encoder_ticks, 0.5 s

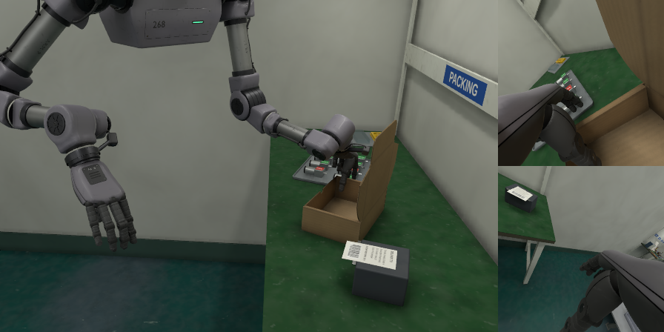R joints -33 37 130 14 -58 27, 335 -364 977, 0 0 -100, 100 0 0, 96, tips 15 -12 123, 26 105 124, 5 106 125, -16 106 122, -40 102 103. L joints 5 2 79 -33 -97 107, 390 391 865, 0 0 -100, 31 -95 0, 89, tips 15 5 125, 25 -99 126, 5 -99 125, -11 -40 66, -27 -38 60. Torso joints 599. Base. Camera 1054 -696 1434, -66 65 -39, 70 72 2
1676,2467,3530,2211,1393,2359,96,15,-12,123,26,105,124,5,106,125,-16,106,122,-40,102,103,2108,2068,2952,1667,949,3271,89,15,5,125,25,-99,126,5,-99,125,-11,-40,66,-27,-38,60,599,0,0,2048

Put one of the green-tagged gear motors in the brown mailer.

1678,2466,3529,2211,1392,2357,96,15,-12,123,26,105,124,5,106,125,-16,106,122,-40,102,103,1928,2137,3265,1713,958,3044,89,15,5,125,25,-98,125,5,-99,125,-11,-40,65,-27,-38,60,599,0,0,2048
